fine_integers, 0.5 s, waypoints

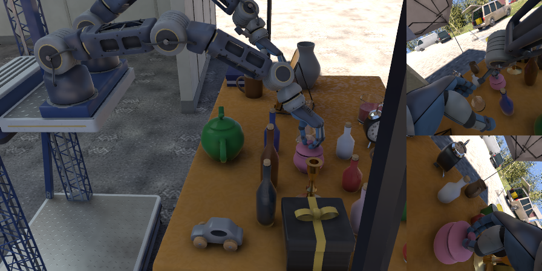R 947 -232 94, -3 -11 -99, 92 -40 1, 12, tips 13 27 104, 18 51 105, 3 52 105, -11 47 102. L 833 -59 237, -12 -40 -91, -96 29 0, 66, tips 13 0 104, 18 -78 105, 3 -78 105, -10 -79 103. Camera 781 -1202 699, -13 85 -51, 99 11 -7
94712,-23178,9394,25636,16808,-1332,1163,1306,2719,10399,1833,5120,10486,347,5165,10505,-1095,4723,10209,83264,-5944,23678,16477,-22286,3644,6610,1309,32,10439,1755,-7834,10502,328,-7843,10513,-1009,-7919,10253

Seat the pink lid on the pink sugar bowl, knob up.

94696,-23244,8794,25523,16695,-1393,2,1383,3739,10099,1777,4569,10319,352,4673,10308,-1095,4731,10210,83263,-6019,23686,16466,-22291,3643,6623,1294,6,10441,1747,-7886,10565,333,-7799,10517,-1005,-7870,10215
